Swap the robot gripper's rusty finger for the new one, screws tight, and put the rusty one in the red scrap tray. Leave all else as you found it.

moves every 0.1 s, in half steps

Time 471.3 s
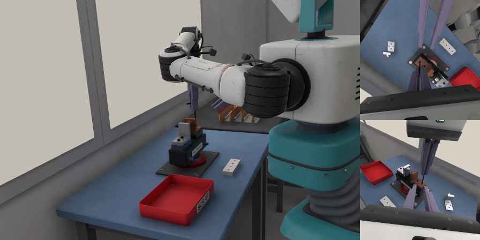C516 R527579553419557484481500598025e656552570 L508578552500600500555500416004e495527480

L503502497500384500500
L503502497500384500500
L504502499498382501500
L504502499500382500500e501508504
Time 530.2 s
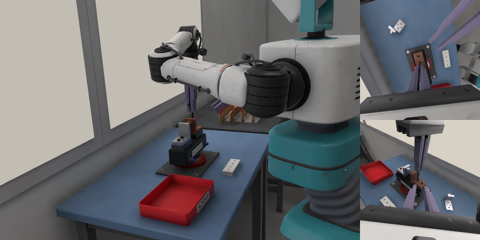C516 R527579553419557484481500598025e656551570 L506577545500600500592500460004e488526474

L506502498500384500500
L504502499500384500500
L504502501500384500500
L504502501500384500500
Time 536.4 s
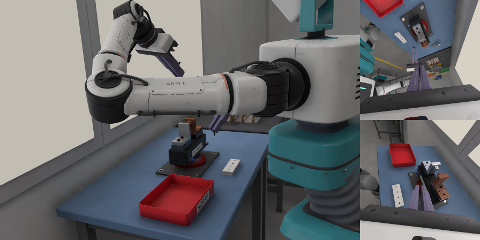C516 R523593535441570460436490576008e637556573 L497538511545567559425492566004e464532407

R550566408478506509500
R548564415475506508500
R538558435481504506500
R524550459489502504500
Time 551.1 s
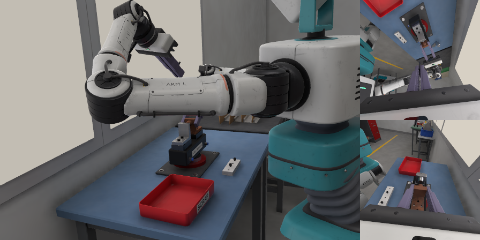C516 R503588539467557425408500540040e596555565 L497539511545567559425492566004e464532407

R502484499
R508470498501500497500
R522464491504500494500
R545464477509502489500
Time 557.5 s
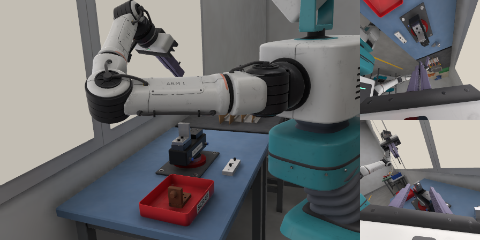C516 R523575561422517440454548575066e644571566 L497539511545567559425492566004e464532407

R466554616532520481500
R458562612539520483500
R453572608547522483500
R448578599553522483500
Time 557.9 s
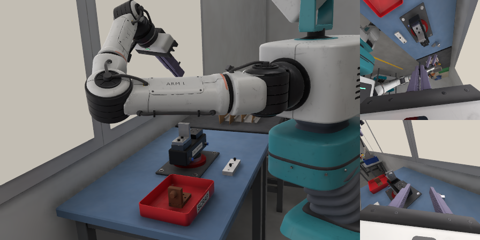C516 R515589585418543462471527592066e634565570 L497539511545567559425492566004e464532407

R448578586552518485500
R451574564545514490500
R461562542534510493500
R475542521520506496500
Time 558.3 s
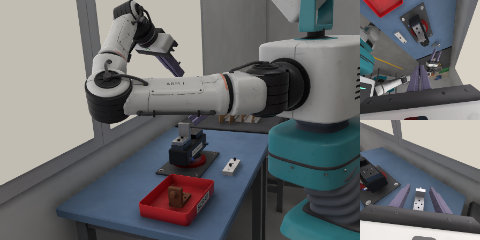C516 R505603598419556483480502598066e624564570 L497539511545567559425492566004e464532407

R487522506508504498500
R496510499
hold
hold
hold
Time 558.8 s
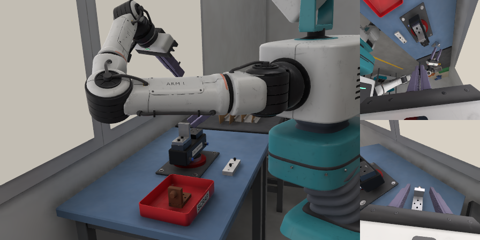C516 R504605598419557485482500598066e623565569 L497538511545567559425492566004e464532407

R496506499
R493512498
R489522497
R487530498
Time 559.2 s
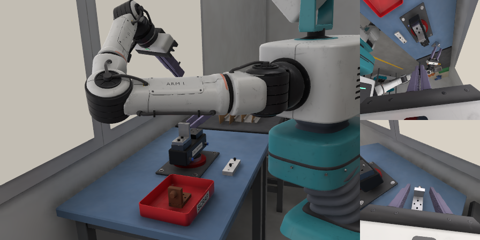C516 R503608598420557485482500598066e621566569 L497539511545567559425492566004e464532407

R484534497
R484532497502500499500
R489524497
R494516500
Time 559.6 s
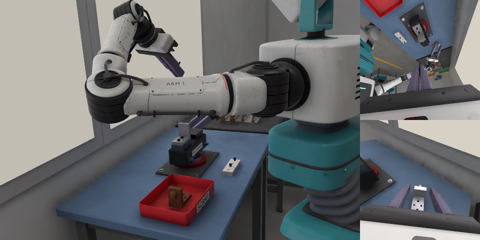C516 R500614597420558485481500598066e617568567 L497539511545567559425492566004e464532407

R496508499
hold
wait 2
R500500500500500500460
R500500500500500500460
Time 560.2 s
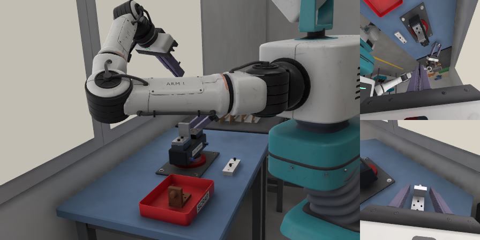C516 R499615597420558485481500598066e617569567 L497538511545567559425492566004e464532407

R500500500500500500460
hold
R500500500500500500460
R500500500500500500490
R500498500500500500490
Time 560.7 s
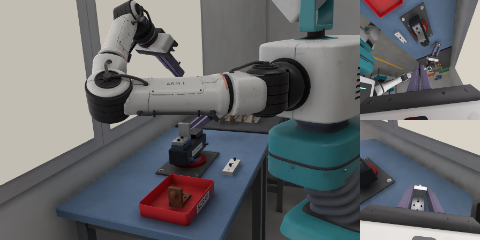C516 R499615597420558485481500598040e616569567 L497538511545567559425492566004e464532407

R500492500500500500490
R502478499500498500500
R505458496500496500500
R512438486500488500500
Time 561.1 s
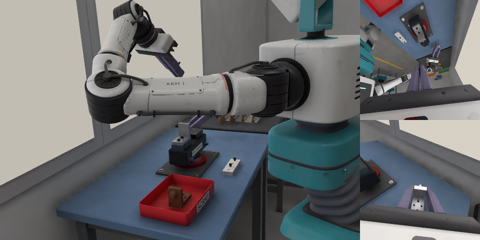C516 R500610596421558483479500598040e617567568 L497539511545567559425492566004e464532407

R521420468498474501500
R528410449498462501500
R527406426497452499500
R522414407497446499500
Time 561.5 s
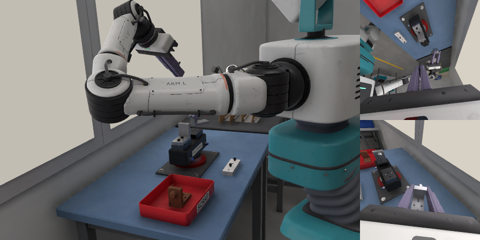C516 R506592584430559459451502587040e617559571 L497538511545567559425492566004e464532407

R514426393498444501500
R504442381499446503500
R496454375499448503500
R489470375501450502500
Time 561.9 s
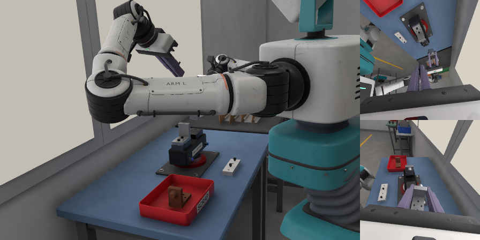C516 R506581558451558435421501561040e608554570 L497539511545567559425492566004e464532407

R483484382501456502500
R481500403499466503500
R487516433499476503500
R494522462501486502500
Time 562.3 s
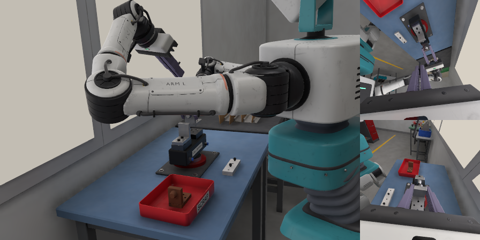C516 R503582540466558426409500541040e596554565 L497539511545567559425492566004e464532407

R498520486
R499510496
R500504500
hold
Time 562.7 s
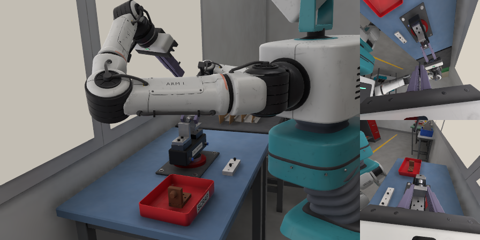C516 R503585539467558425409500540040e595556564 L497538511545567559425492566004e464532407

hold
hold
R503500501498500501500
R502502499
R502504499
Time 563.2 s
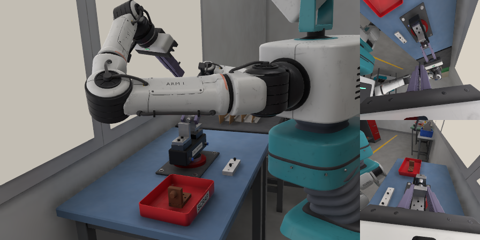C516 R503586539467557425409500541040e595556564 L497539511545567559425492566004e464532407

R502506499
R500506500
R500506500
R500506500
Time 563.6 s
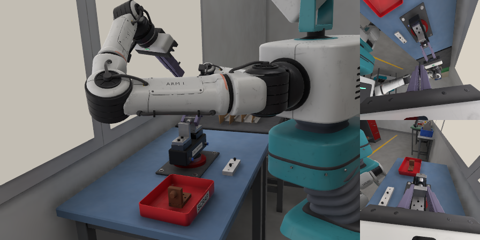C516 R503587539467557425409500540040e596557564 L497539511545567559425492566004e464532407

R500506500
R500502500
R500500500
R503500501
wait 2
R500500500498500501514
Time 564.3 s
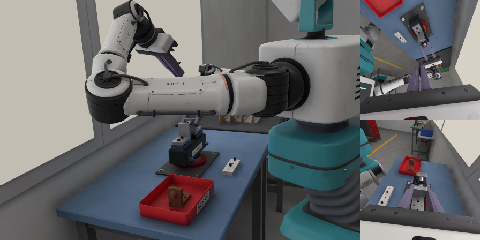C516 R503588539467557425408500540040e596557563 L497538511545567559425492566004e464532407

hold
R500502500
R500502500500500500500
hold
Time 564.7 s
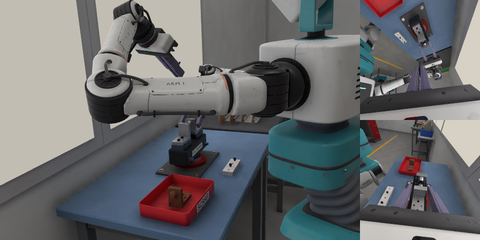C516 R503588539467557425408500540054e596558563 L497539511545567559425492566004e464532407

hold
R500498500
R501490504
R504480507
R511464513
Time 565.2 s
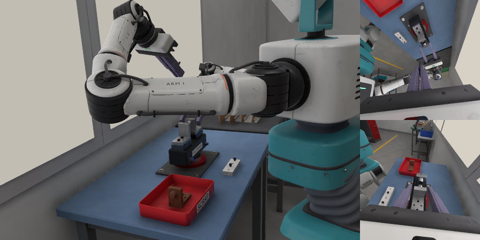C516 R503585540467557425409500540054e596557564 L497539511545567559425492566004e464532407

R521454519
R543456518
R568472514501502502500
R587506502e596522530
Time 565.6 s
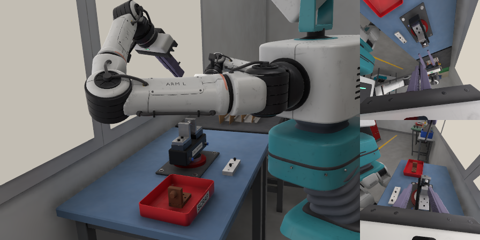C516 R515578543465557426409498542054e605555568 L497539511545567559425492566004e464532407

R596540484e605534521
R591570469
R579586460
R569596455499498498500
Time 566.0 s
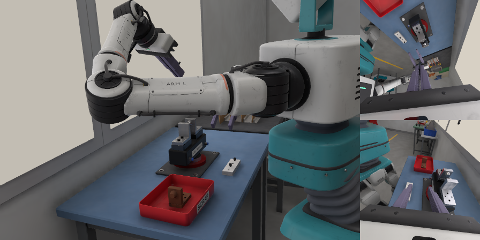C516 R533594536465557426409498542054e628564570 L497538511545567559425492566004e464532407

R559598454499496498500
R543590459
R528578468499498498500
R512560477
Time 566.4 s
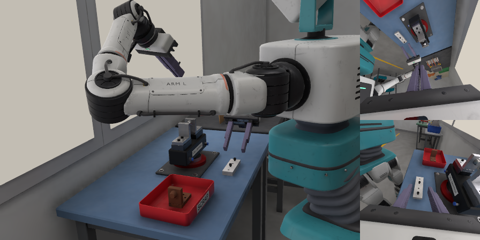C516 R541612527467557425408500540054e638571566 L497538511545567559425492566004e464532407

R502542487
R498526492
R499516496
hold
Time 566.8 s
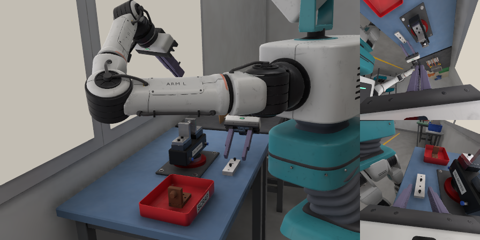C516 R541617526467557425408500540054e638574565 L497538511545567559425492566004e464532407

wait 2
R500500500500500500460
R500500500500500500460
R500500500500500500460
hold
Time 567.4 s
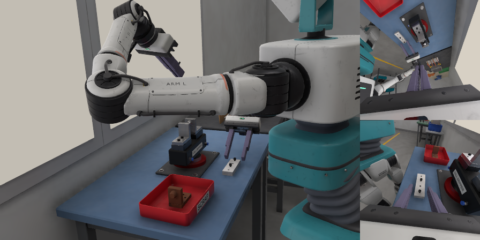C516 R541617526467557425408500540039e638574565 L497538511545567559425492566004e464532407

R500500500500500500461
hold
hold
hold
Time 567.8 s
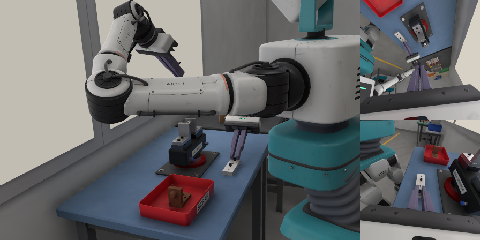C516 R541617526467557425408500540009e638574565 L497538511545567559425492566004e464532407

hold
hold
R500496500
R500490500
R496478501
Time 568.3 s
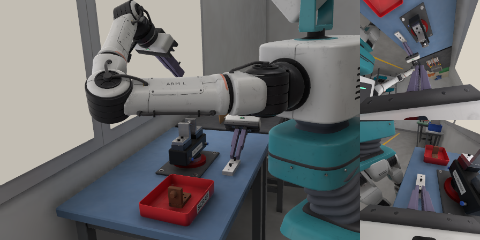C516 R541616526467557425408500540009e638574565 L497538511545567559425492566004e464532407

R493466504
R485448513
R472430524500500500500
R455416536
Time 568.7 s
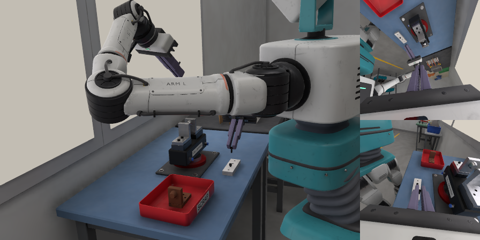C516 R538605529467557425408500540009e634570567 L497538511545567559425492566004e464532407

R443408546500502500500
R434408549501502502500
R426414551
R419434547
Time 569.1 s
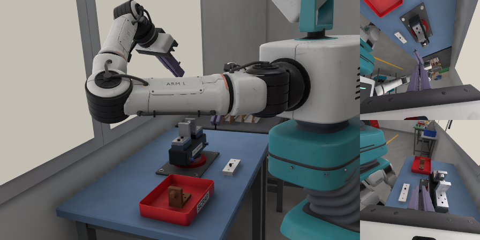C516 R524586540466557425409499541009e618561570 L497538511545567559425492566004e464532407

R412462539500500500500
R420496526
R440524511501500497500
R465536501
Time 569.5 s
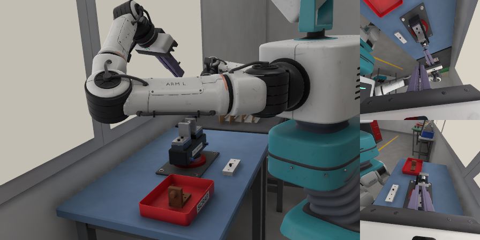C516 R508583545468557424408501540009e597554565 L497539511545567559425492566004e464532407

R484530497
R495520497
hold
R500502500
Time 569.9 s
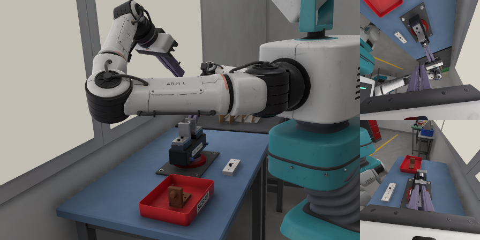C516 R506587545467557425408500540009e595555564 L498538511545567559425492566004e464532407

hold
hold
R500504500
R502508499499500498500
R502510499
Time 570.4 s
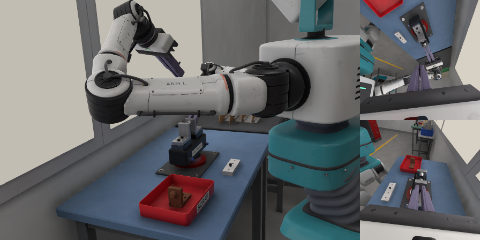C516 R506588545468558425408501540009e595555564 L497538511545567559425492566004e464532407

R500508500
R500508500
R500508500
hold
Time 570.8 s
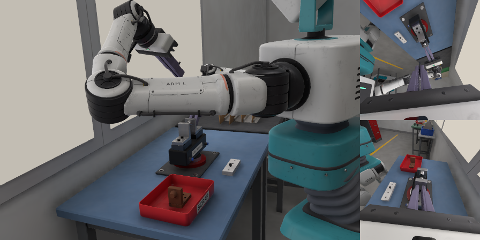C516 R506590545468558425408501540009e595556564 L497538511545567559425492566004e464532407

hold
hold
R500504500
R500510500
R500512500
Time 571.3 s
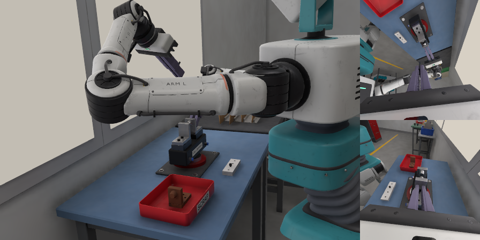C516 R506591545468558425408501540009e595557564 L497538511545567559425492566004e464532407

R500508500
R501504502
hold
hold
R501502502500500500515
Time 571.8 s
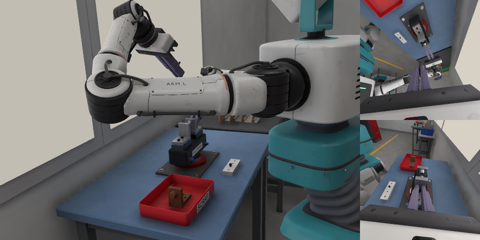C516 R506592545468557425408501540009e595557563 L497538511545567559425492566004e464532407

hold
hold
hold
R500498500
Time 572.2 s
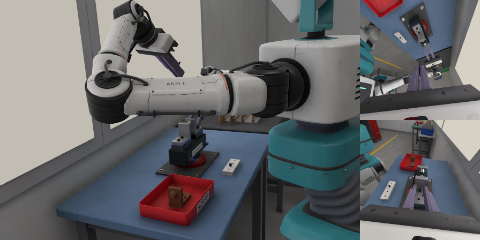C516 R506592545468557425408501540024e595557563 L497539511545567559425492566004e464532407

R500490500
R505482503
R520472508
R539468511
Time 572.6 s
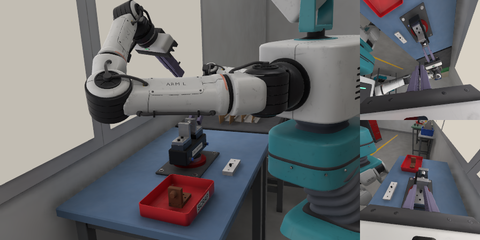C516 R507588546468557425408501540024e597556565 L497538511545567559425492566004e464532407

R571478505
R595494495e609518532
R601516476
R594536453499498503500
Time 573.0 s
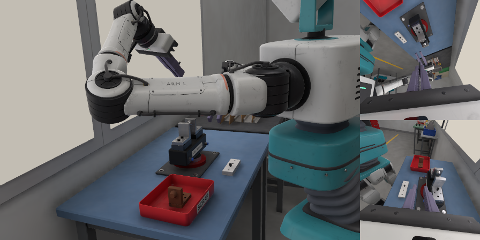C516 R528588543467558425409500541024e618560571 L498538511545567559425492566004e464532407

R572554431
R547566418
R524574410
R509574411
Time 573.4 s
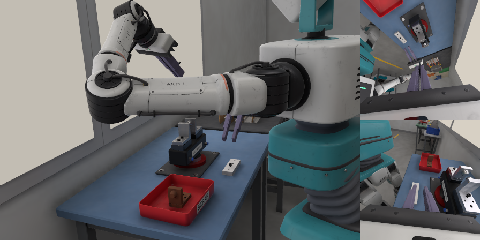C516 R537601528467557425408500540024e633568568 L497538511545567559425492566004e464532407

R499568425
R495560445
R493550466
R497540484
